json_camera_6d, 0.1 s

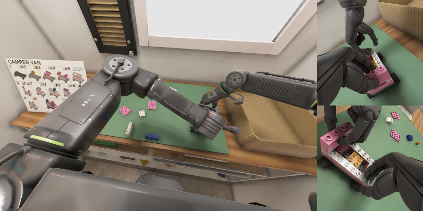R 259 23 559, 25 64 73, -96 4 29, 19, tips 13 23 104, 20 55 106, 5 55 105, -8 34 56, -18 33 50. L 213 88 490, 23 63 74, -17 78 -61, 13, tips 13 -25 104, 20 -50 105, 5 -50 105, -9 -36 47, -19 -35 42. Base. Head 8 51. Camera 537, 0 -62 -78
{"right": {"position": [0.259, 0.023, 0.559], "rotation": [-0.158, 0.767, -0.623, -0.956, 0.039, 0.290], "gripper": 0.019, "thumb": [0.013, 0.023, 0.104], "index": [0.020, 0.055, 0.106], "middle": [0.005, 0.055, 0.105], "ring": [-0.008, 0.034, 0.056], "little": [-0.018, 0.033, 0.050]}, "left": {"position": [0.213, 0.088, 0.490], "rotation": [0.959, -0.014, -0.282, -0.168, 0.777, -0.607], "gripper": 0.013, "thumb": [0.013, -0.025, 0.104], "index": [0.020, -0.050, 0.105], "middle": [0.005, -0.050, 0.105], "ring": [-0.009, -0.036, 0.047], "little": [-0.019, -0.035, 0.042]}, "base": [0.000, 0.000, 0.000], "head": [0.148, 0.895]}

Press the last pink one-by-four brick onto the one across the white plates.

{"right": {"position": [0.260, 0.023, 0.559], "rotation": [-0.158, 0.765, -0.624, -0.956, 0.040, 0.292], "gripper": 0.022, "thumb": [0.013, 0.023, 0.104], "index": [0.020, 0.057, 0.106], "middle": [0.005, 0.059, 0.107], "ring": [-0.009, 0.034, 0.055], "little": [-0.017, 0.033, 0.050]}, "left": {"position": [0.214, 0.087, 0.488], "rotation": [0.959, -0.012, -0.282, -0.169, 0.776, -0.608], "gripper": 0.015, "thumb": [0.013, -0.023, 0.104], "index": [0.019, -0.051, 0.105], "middle": [0.005, -0.052, 0.105], "ring": [-0.009, -0.036, 0.047], "little": [-0.018, -0.035, 0.043]}, "base": [0.000, 0.000, 0.000], "head": [0.146, 0.895]}
